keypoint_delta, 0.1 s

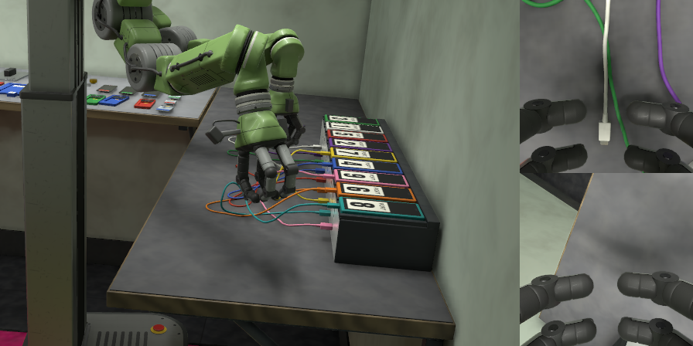R 49 394 1048, 24 91 -33, -40 40 82, 15, tips 18 -16 130, 18 16 131, -18 16 131, -18 -15 130. L 80 476 1664, 0 100 0, 86 0 51, 26, tips 18 21 130, 18 -21 130, -18 -21 131, -18 21 131. Base. Camera 523, 3 31 95, 100 -8 0

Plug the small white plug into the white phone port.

R500500500502499496498502504t500500500i500500500m500501500r500499500 L500511501496501497504501501t500500500i500500500m500500500r500500500
